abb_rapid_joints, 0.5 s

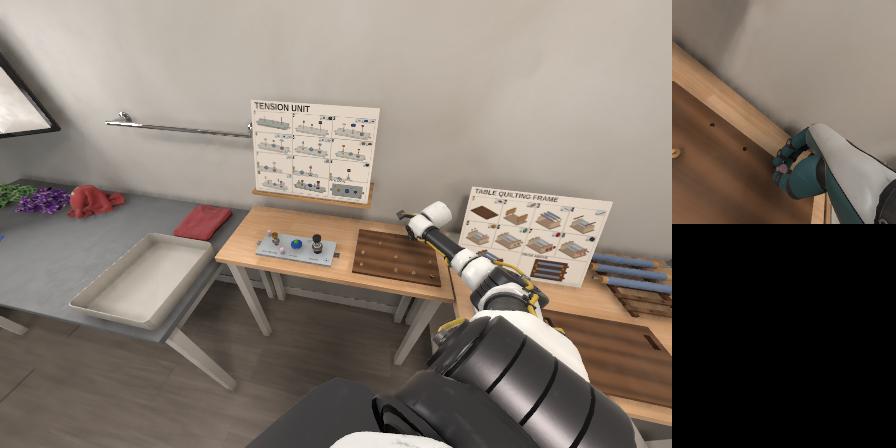R joints 2 57 69 36 -48 38, 392 -695 838, 0 0 -100, 71 -71 0, 5, tips 15 36 124, 24 55 126, 6 58 125, -10 40 65, -21 39 58. Torso joints 375. Base. Head -37 41. Camera 68 -57 1483, 59 -45 -67, -60 -80 1
MoveAbsJ [1.8,56.8,69.2,36.3,-47.7,37.7], vmax, fine, tool0;
g_MoveTo 5.5;
Set_thumb [15.2,36.4,124.5];
Set_index [24.0,55.2,125.6];
Set_middle [6.3,58.4,125.3];
Set_ring [-9.5,40.0,64.5];
Set_little [-21.1,39.2,58.0];
Set_torso [374.7];
Set_base [0.0,0.0,0.0];
Set_head [-36.8,41.2];

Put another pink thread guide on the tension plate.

MoveAbsJ [-0.5,60.0,72.6,38.2,-49.0,40.3], vmax, fine, tool0;
g_MoveTo 0.0;
Set_thumb [16.1,47.7,120.7];
Set_index [22.3,50.1,123.2];
Set_middle [6.3,52.4,122.3];
Set_ring [-9.5,40.0,60.0];
Set_little [-20.9,39.9,54.5];
